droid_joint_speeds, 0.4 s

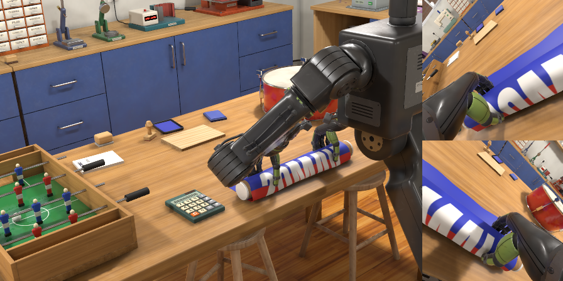R joints 30 41 -71 123 6 -82 75, 367 -117 39, -2 1 -100, 100 1 -2, 55, tips 15 8 124, 21 78 125, 4 78 125, -13 77 122, -27 75 109. L joints 32 43 -72 123 7 -82 76, 376 135 40, -2 1 -100, -100 -1 2, 55, tips 14 -7 124, 21 -76 125, 4 -77 125, -12 -77 121, -27 -75 109. Torso joints 457. Base. Camera -843 1207 851, 75 -54 -39, -60 -79 -6

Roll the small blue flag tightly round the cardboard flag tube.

[0.20, -0.10, 0.18, -0.21, 0.82, -0.20, -0.28, 0.58, 0.000, 0.000, 0.000, 0.000, -0.004, 0.000, 0.000, 0.000, 0.000, 0.000, 0.000, 0.000, 0.000, 0.000, 0.000, 0.19, -0.08, 0.18, -0.20, 0.83, -0.16, -0.28, 0.58, 0.000, 0.000, 0.000, 0.000, 0.000, 0.000, 0.000, 0.000, 0.000, -0.001, -0.003, 0.001, 0.000, 0.000, 0.000, 0.000, 0.000, 0.000, 0.000]
